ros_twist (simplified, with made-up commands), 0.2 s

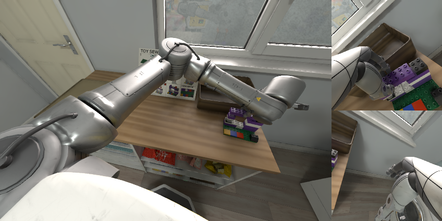R 463 -471 248, 0 0 -100, 97 -26 0, 104, tips 9 -10 133, 25 112 135, 7 113 135, -11 113 131. L 615 -185 120, 0 1 -100, -100 -10 0, 25, tips 15 -28 134, 26 -70 135, 7 -70 135, -11 -46 60. Base. Head 24 48. Camera 127 28 534, 61 27 -74, 41 -91 0

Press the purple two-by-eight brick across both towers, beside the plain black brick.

right_twist: {linear: {x: 0.000, y: 0.000, z: 0.000}, angular: {x: 0.00, y: 0.00, z: 0.00}}
right_gripper: {position: 0.104}
right_thumb: {thumb_x: 0.000, thumb_y: 0.000, thumb_z: 0.000}
right_index: {index_x: 0.000, index_y: 0.000, index_z: 0.000}
right_middle: {middle_x: 0.000, middle_y: 0.000, middle_z: 0.000}
right_ring: {ring_x: 0.000, ring_y: 0.000, ring_z: 0.000}
left_twist: {linear: {x: 0.002, y: -0.002, z: 0.000}, angular: {x: 0.00, y: 0.00, z: 0.00}}
left_gripper: {position: 0.011}
left_thumb: {thumb_x: 0.000, thumb_y: 0.000, thumb_z: 0.000}
left_index: {index_x: 0.000, index_y: 0.000, index_z: 0.000}
left_middle: {middle_x: 0.000, middle_y: 0.000, middle_z: 0.000}
left_ring: {ring_x: 0.000, ring_y: 0.000, ring_z: 0.000}
cmd_vel: {linear: {x: 0.000, y: 0.000}, angular: {z: 0.00}}
head: {pan: 0.00, tilt: 0.00}
